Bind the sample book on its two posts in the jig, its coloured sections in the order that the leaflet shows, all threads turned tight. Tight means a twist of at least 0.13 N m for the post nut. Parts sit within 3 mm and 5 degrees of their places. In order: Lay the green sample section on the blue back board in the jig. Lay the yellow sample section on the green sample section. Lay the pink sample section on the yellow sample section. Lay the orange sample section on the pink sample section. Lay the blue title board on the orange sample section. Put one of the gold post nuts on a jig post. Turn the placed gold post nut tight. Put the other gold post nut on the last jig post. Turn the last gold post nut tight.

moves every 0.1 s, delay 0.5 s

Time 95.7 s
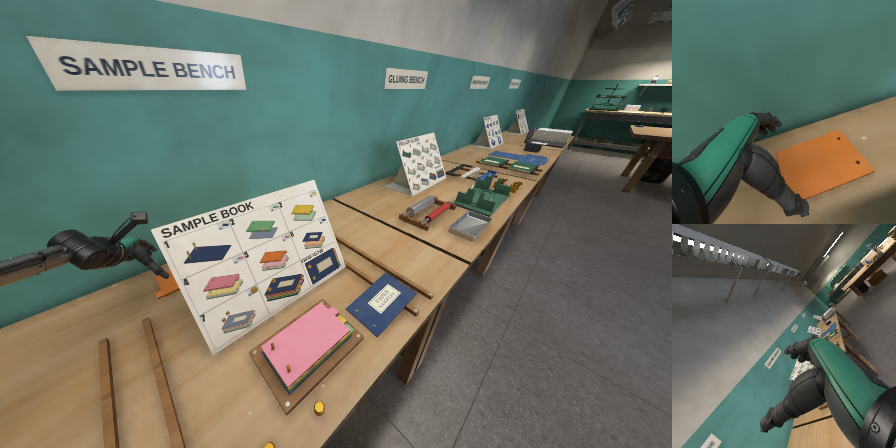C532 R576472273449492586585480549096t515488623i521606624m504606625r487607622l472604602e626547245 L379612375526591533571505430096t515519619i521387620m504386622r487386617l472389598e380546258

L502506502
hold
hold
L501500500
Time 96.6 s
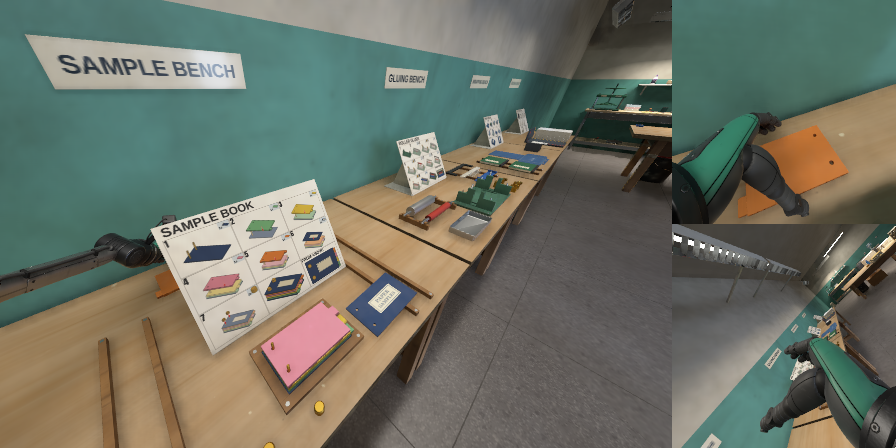C532 R576471273449492586585480549096t515488623i521606624m504606625r487607622l472604602e626546245 L387622383532590530569500428096t515519619i521387620m504386622r487386617l472389598e389551270

Lr498490495
Lr499494497
Lr499495497
Lr500495497
hold
Lr500497499
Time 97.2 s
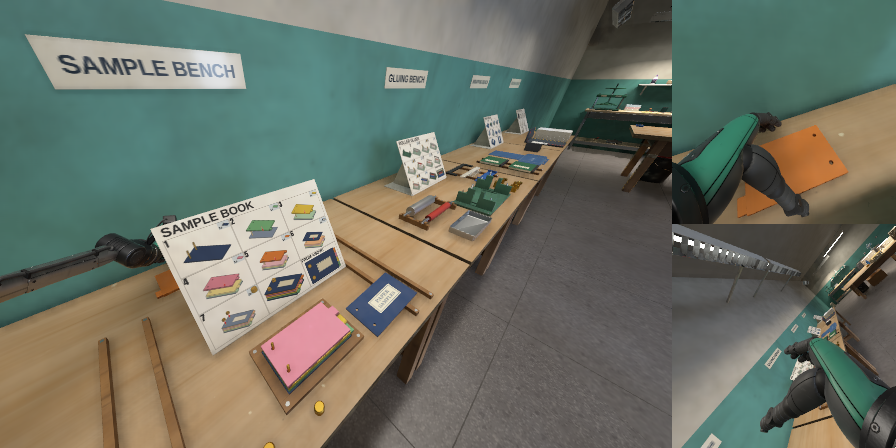C532 R576471273449492586585480549096t515488623i521606624m504606625r487607622l472604602e626546245 L387622383532590530569500428096t515519619i521387620m504386622r486377614l472389598e389551270

Lr500498499
hold
hold
L499501500501499501500
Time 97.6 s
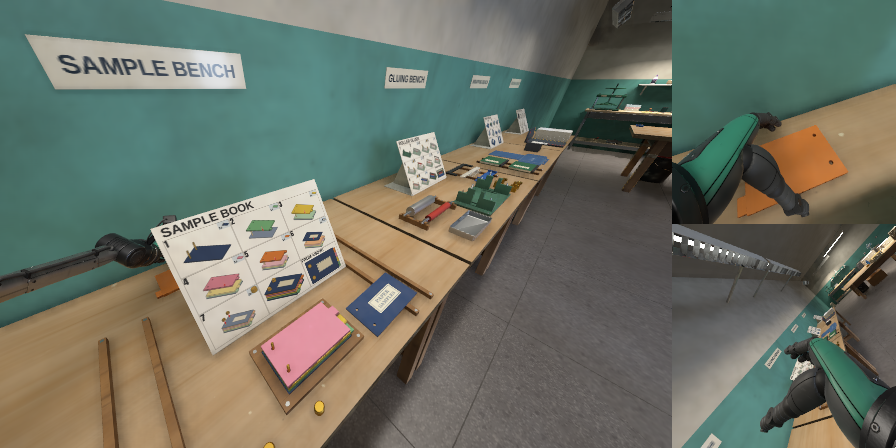C532 R576471273449492586585480549096t515488623i521606624m504606625r487607622l472604602e626546245 L387622383532590530569500428096t515519619i521387620m504386622r484370610l472389598e389551270

L499503500502499502500
L499505500502499502500
L498506499502499502500
L498506499502499502500
L499506499502499502500
L500506500502499502500
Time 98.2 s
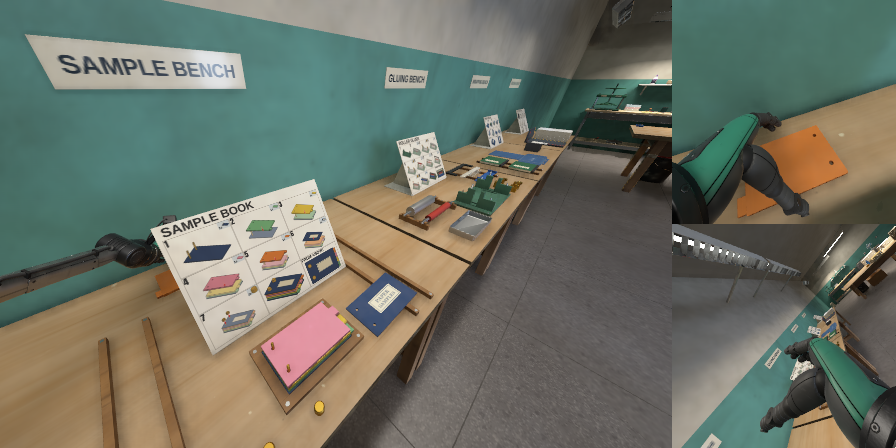C532 R576471273449492586585480549096t515488623i521606624m504606625r487607622l472604602e626546245 L387622383531590531569501428096t515519619i521387620m504386622r484366608l472389598e389551270

L500505500
L500505500
L500506500
L500506500
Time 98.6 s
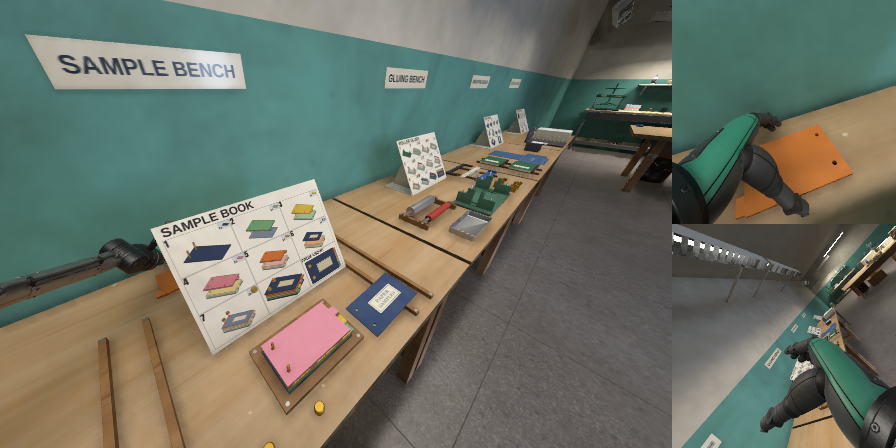C532 R576471273449492586585480549096t515488623i521606624m504606625r487607622l472604602e626546245 L386624383528590534570505429096t515519619i521387620m504386622r484366608l472389598e389552269

L499506500
L499505500501500501500
L500505500
L500506500
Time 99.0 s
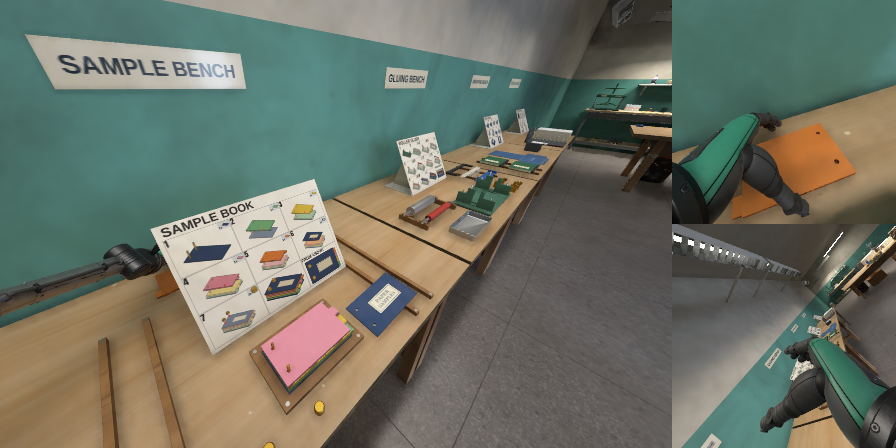C532 R576471273449492586585480549096t515488623i521606624m504606625r487607622l472604602e626546245 L386626383526590536571508430096t515519619i521387620m504386622r484366608l472389598e389554269

L500500500
L501499500
hold
hold
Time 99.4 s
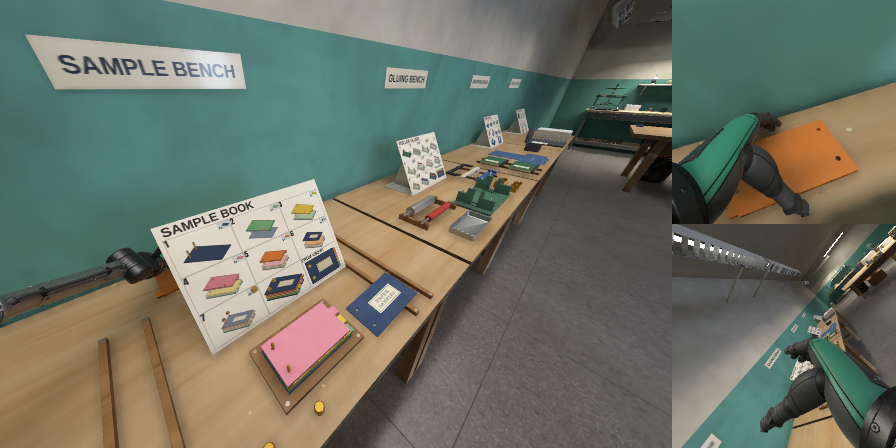C532 R576471273449492586585480549096t515488623i521606624m504606625r487607622l472604602e626546245 L386629383526590536571508430096t515519619i521387620m504386622r484366608l472389598e390555270

hold
hold
L500501500499500499500
L500502500498500498500
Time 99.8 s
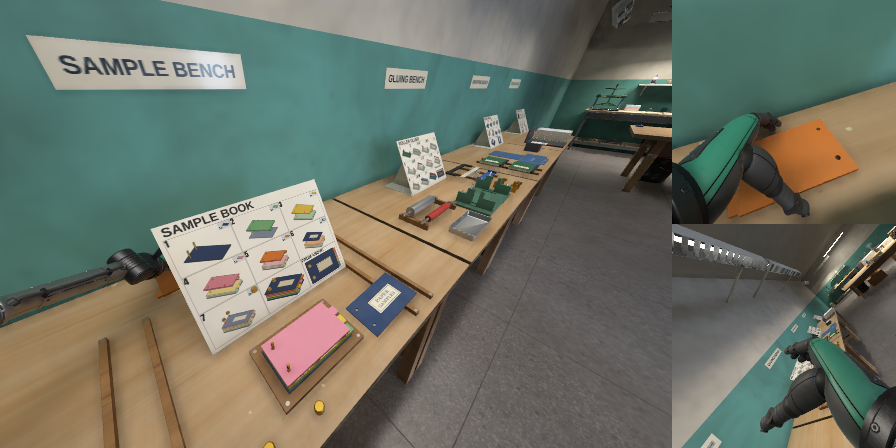C532 R576472273449492586585480549096t515488623i521606624m504606625r487607622l472604602e626546245 L386629383526590536571508430096t515520619i521387620m504386622r484366608l472389598e390555270

L500501500498500498500
hold
hold
L500500500
Lt499505498m500507503
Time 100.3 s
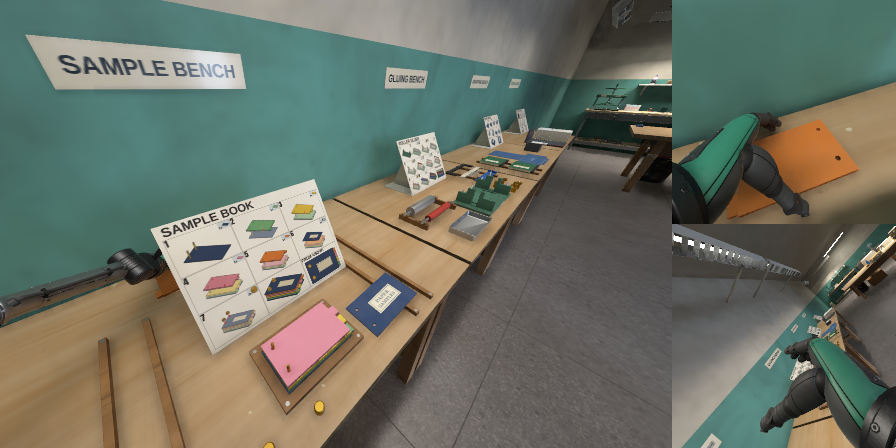C532 R576471273449492586585480549096t515488623i521606624m504606625r487607622l472604602e626546245 L386629383526590536571508430096t515520619i521387620m504386622r484366608l472389598e390555270

Lt500496502
Lt501489504m500502502
L500501500t502489504m500499501
Lt503483505
Lt501480506m500511502
hold
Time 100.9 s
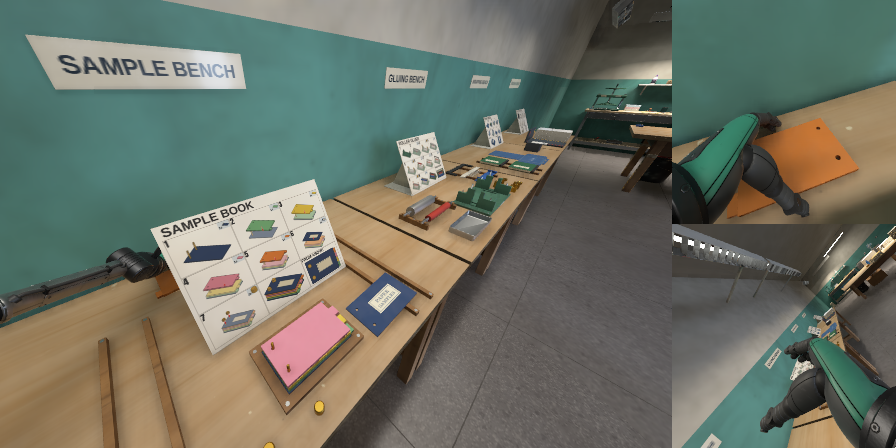C532 R576471273449492586585480549096t515488623i521606624m504606625r487607622l472604602e626546245 L386630383527590534571505430096t515520619i521387620m504386622r484366608l472389598e391555270

hold
Lt498489502m499510502
hold
hold
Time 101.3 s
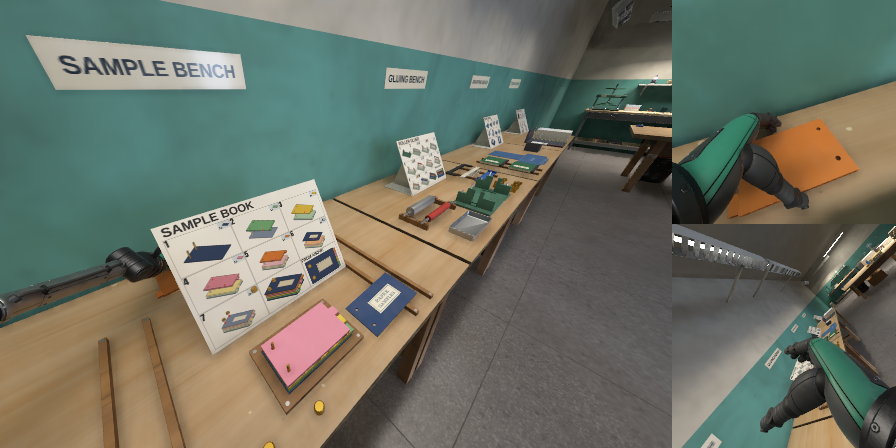C532 R576472273449492586585480549096t515488623i521606624m504606625r487607622l472604602e626546245 L386629383527590534571505430096t517512622i521387620m504388624r484366608l472389598e391555271

L498502499
L497501498
L494501495499499501500t497490502
L491501492498499502500
L488501488496500503500
L486501487493500505500
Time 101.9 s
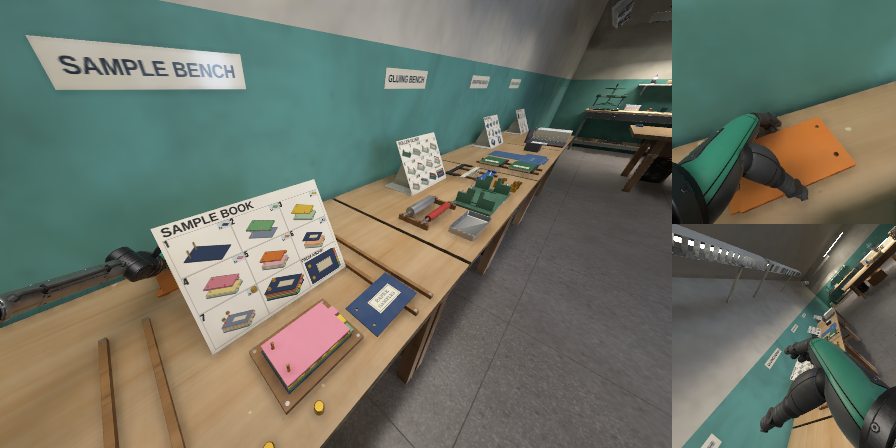C532 R576472273449492586585480549096t515488623i521606624m504606625r487607622l472604602e626546245 L386629383528590534571505429096t518505625i521387620m504390625r484366608l472389598e391555271

L485501486490500507500
L485501485488500509500
L485501485487500510500
L485502485486500511500
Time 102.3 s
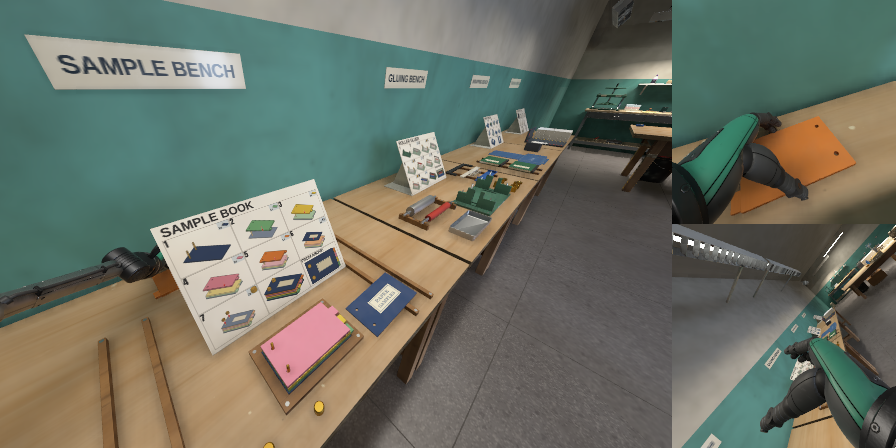C532 R576472273449492586585480549096t515488623i521606624m504606625r487607622l472604602e626546245 L384629381526590534571505430096t518505625i521387620m504390625r484366608l472389598e389555269

L486502486486500511500
L486502486486500511500
L486502487486500510500
L488502489487500510500
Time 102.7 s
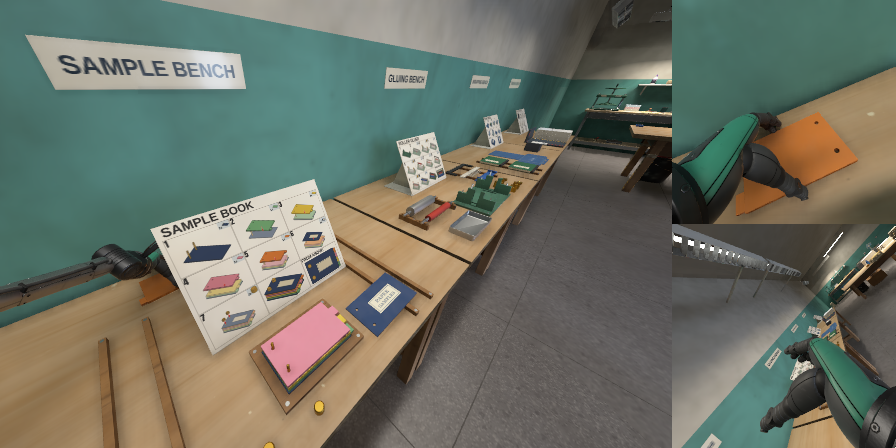C532 R576472273449492586585480549096t515488623i521606624m504606625r487607622l472604602e626546245 L378629376517596522570503429096t518505625i521387620m504390625r485366608l472389598e388552268

L490502491490500508500
L492502492493500506500
L494502494495500504500e503497504
L496502496
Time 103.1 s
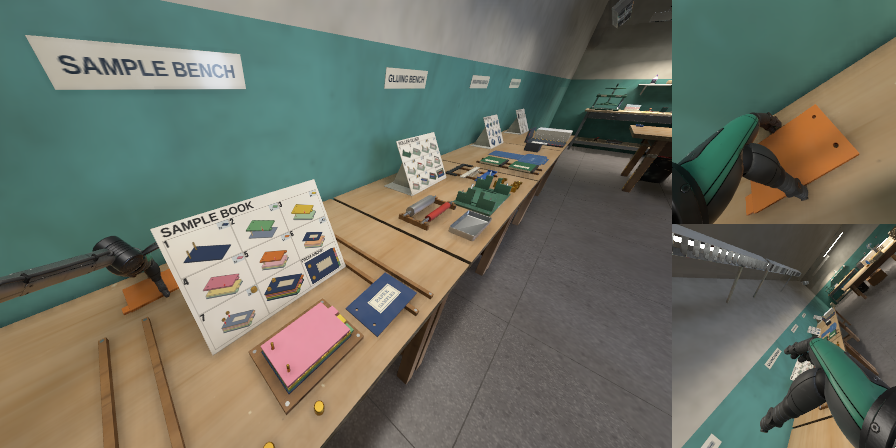C532 R576472273449492586585480549096t515488623i521606624m504606625r487607622l472604602e626546245 L372629369502600503570501429096t518505625i521387620m503390625r485366608l472389598e389550270

hold
L498502499
hold
hold
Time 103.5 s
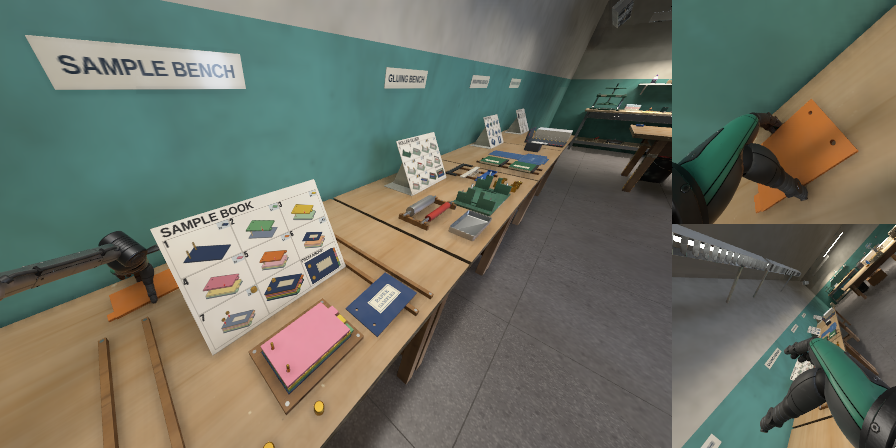C532 R576472273449492586585480549096t515488623i521606624m504606625r487607622l472604602e626546245 L367629365491599489570499429096t517505625i521387620m503390625r485366608l472389598e391550272

Li500504503
Li500511504
Li501511504
Li503511504
Li505511503
Lt498488502i505511503m500508501
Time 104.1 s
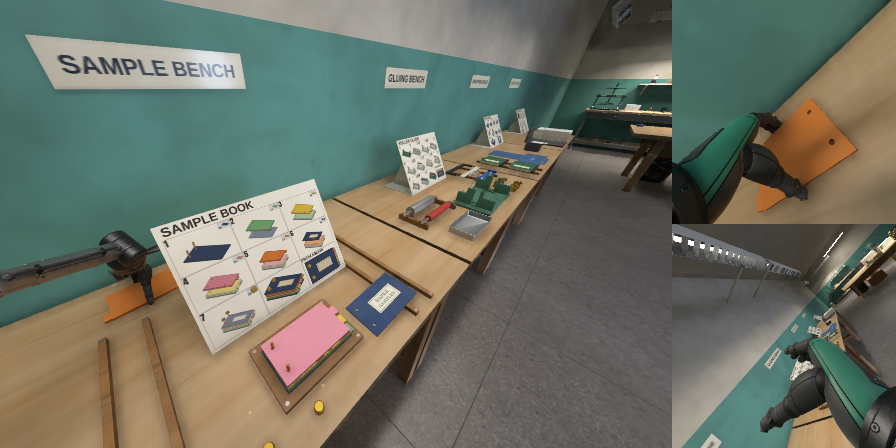C532 R576471273449492586585480549096t515488623i521606624m504606625r487607622l472604602e626546245 L366629364489599487570498429096t517505625i521387620m503390625r485366608l472389598e392549273

hold
Lt499486503i502509503
Lt500486503i500509503
Lt501486503
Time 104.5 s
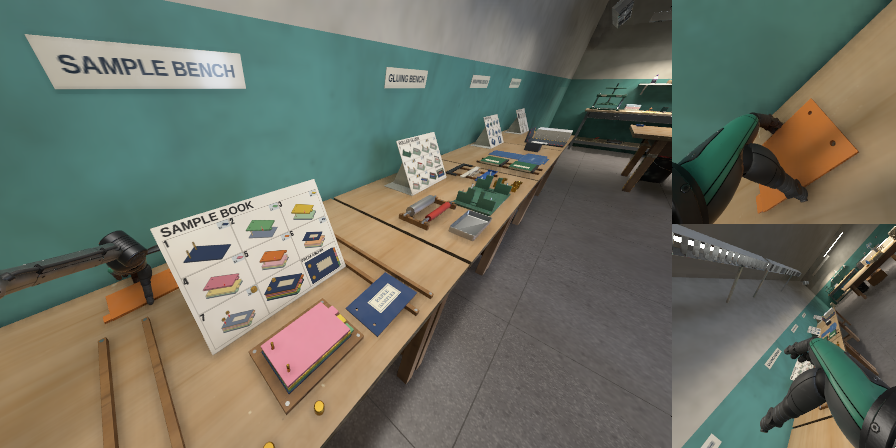C532 R576471273449492586585480549096t515488623i521606624m504606625r487607622l472604602e626546245 L366629364489599487570499429096t517507625i523391622m504391625r485366608l472389598e392549273

hold
hold
L501501500
L501499500
L501497500
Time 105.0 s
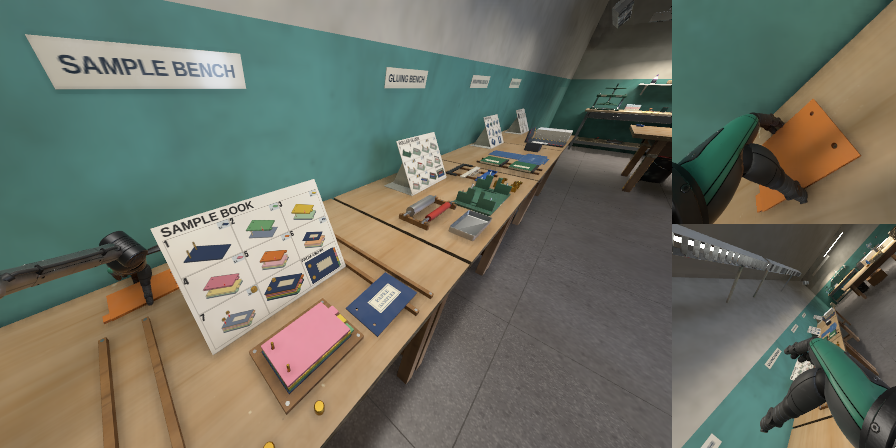C532 R576471273449492586585480549096t515488623i521606624m504606625r487607622l472604602e626546245 L366629364489599487570499429096t517508624i525392623m504392625r485366608l472389598e392549273

L500495500
L500492500
L500490500
L500486500
L500483500
L500481500
L500481500
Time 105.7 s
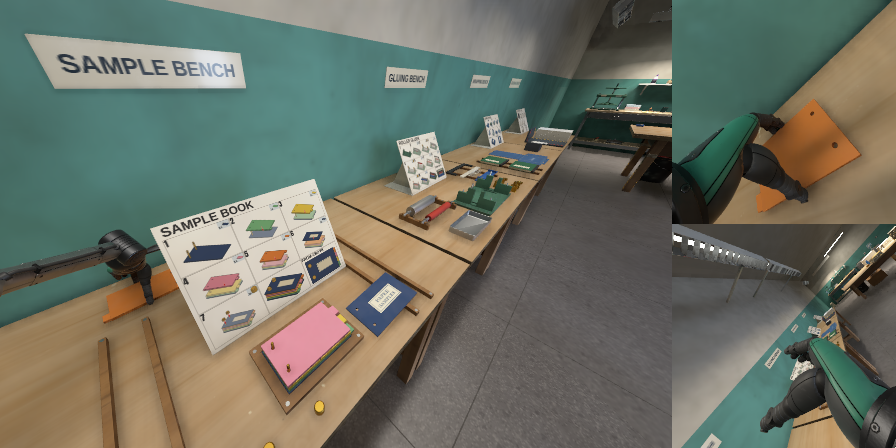C532 R576471273449492586585480549096t515488623i521606624m504606625r487607622l472604602e626546245 L366628364489599487570498429096t517508624i525392623m504392625r485366608l472389598e391548272

L500484500
L500488501
L500494500499500500500
hold
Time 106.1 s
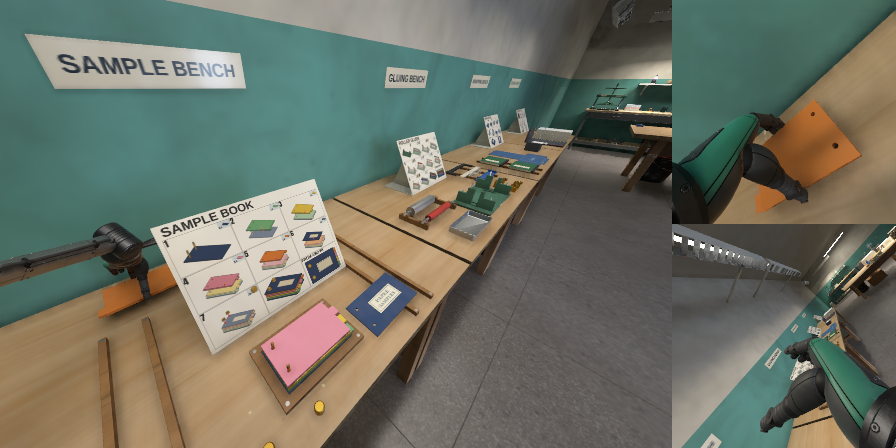C532 R576471273449492586585480549096t515488623i521606624m504606625r487607622l472604602e626546245 L366623364489599487570498429096t517508624i526392623m504392625r485366608l472389598e390546271

L501499500
hold
L500499499
L497499497500502500500
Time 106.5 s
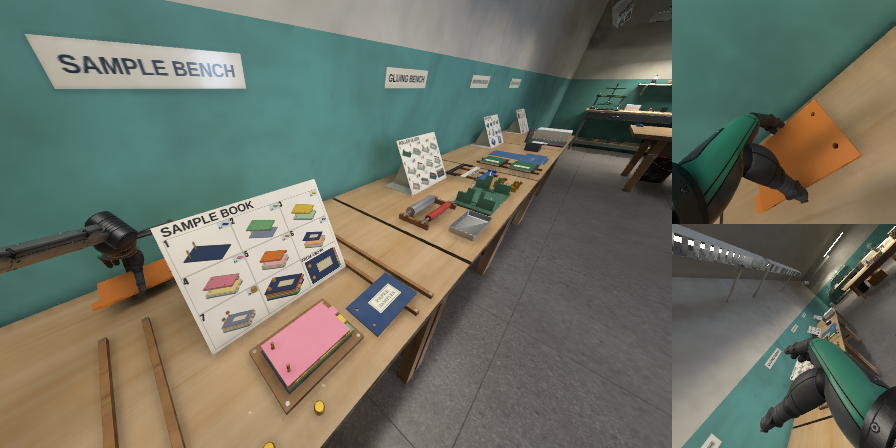C532 R576471273449492586585480549096t515488623i521606624m504606625r487607622l472604602e626546245 L366617364489599487570498429096t517508624i526392623m504392625r485366608l472389598e389544270

L494498494500505500500
L491497489501508500500
L488496486501510500500
L486495482500512501500e484493477
L486495480500514501500
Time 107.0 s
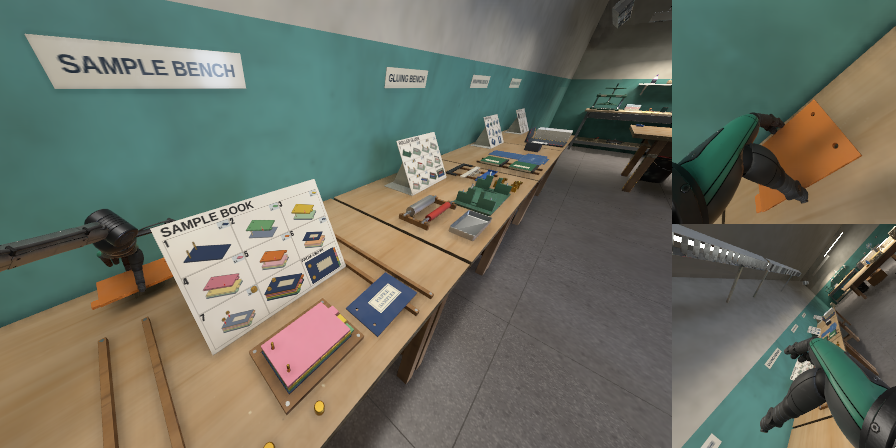C532 R576471273449492586585480549096t515488623i521606624m504606625r487607622l472604602e626546245 L366616364489598486570498429096t517508624i526392623m504392625r485366608l472389598e389544270

L489494478500516500500
L492493477500516500500
L495492481500513500500
L497494485500510500500
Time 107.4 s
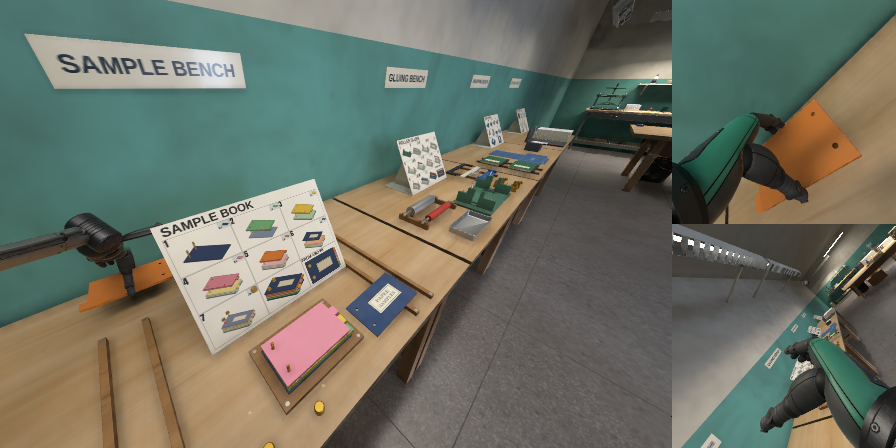C532 R576471273449492586585480549096t515488623i521606624m504606625r487607622l472604602e626546245 L363615360488599488563498422096t517508624i526392623m504392625r485366608l472389598e384543264

L499496489500507500500
L500497493500505500500
L500498497
L500499499
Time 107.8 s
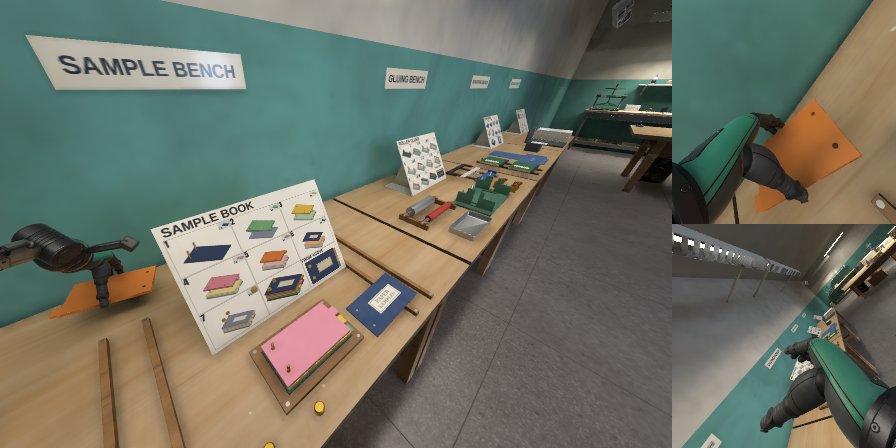C532 R576472273449492586585480549096t515488623i521606624m504606625r487607622l472604602e626546245 L358613352484598491544499410096t517508624i526392623m504392625r485366608l472389598e377541252

hold
hold
L502499496500503500500
L505498492500506500500
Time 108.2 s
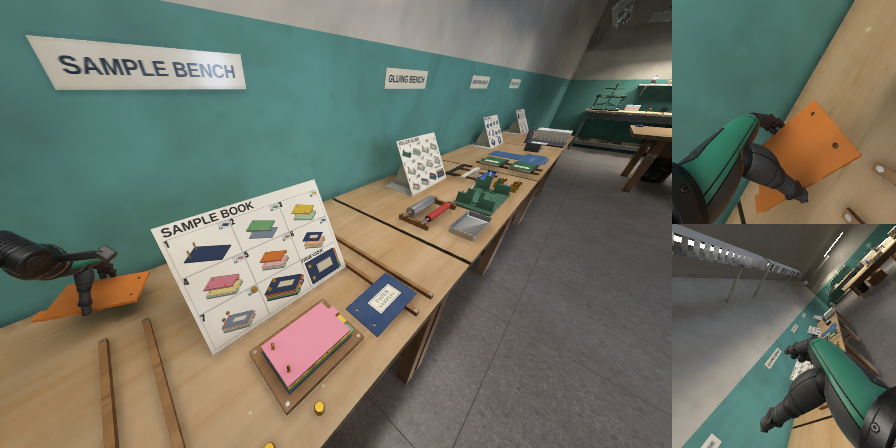C532 R576472273449492586585480549096t515488623i521606624m504606625r487607622l472604602e626546245 L357612347483598493533499406096t517508624i526392623m504392625r485366608l472389598e374541245

L508496488500510500500
L511495484500513500500
L513494480500516499500
L515494477501518499500
L516494475501520500500
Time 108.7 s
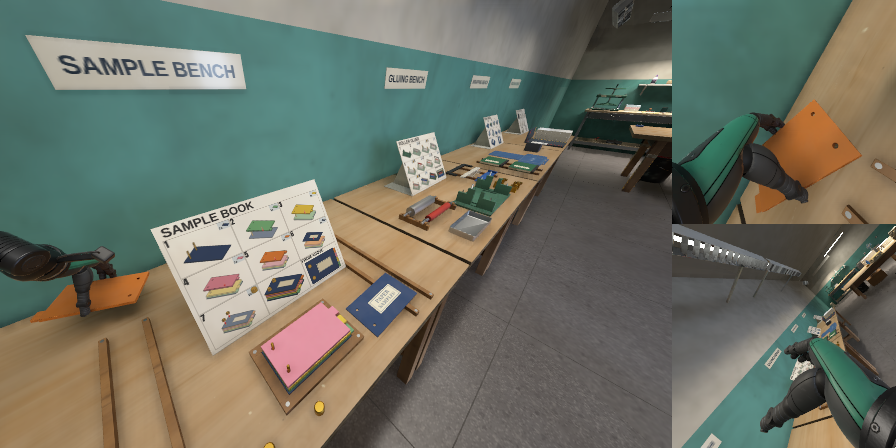C532 R576472273449492586585480549096t515488623i521606624m504606625r487607622l472604602e626546245 L357612346483598493531499405096t517508624i526392623m504392625r485366608l472389598e374541244

L517494475500520501500
L517494475500520500500
L517495474500520500500
L517495472500520500500
